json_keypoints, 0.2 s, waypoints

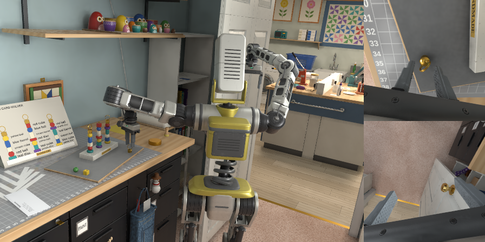R 471 -173 394, 0 0 -100, 0 100 0, 110. L 275 472 62, 0 -1 -100, 71 70 0, 37. Base. Camera -1425 215 719, 96 -1 -29, 1 -100 7
{"right": {"points": [470.4, -173.0, 514.0, 470.5, -237.8, 393.9, 470.6, -107.8, 394.0]}, "left": {"points": [275.1, 472.6, 182.2, 295.5, 492.0, 62.1, 254.9, 451.8, 62.3]}, "base": [0.0, 0.0, 0.000]}

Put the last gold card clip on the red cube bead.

{"right": {"points": [470.7, -172.5, 513.9, 470.8, -237.4, 393.9, 470.9, -107.4, 393.9]}, "left": {"points": [275.3, 472.8, 153.5, 295.7, 492.7, 33.5, 255.1, 452.5, 33.5]}}
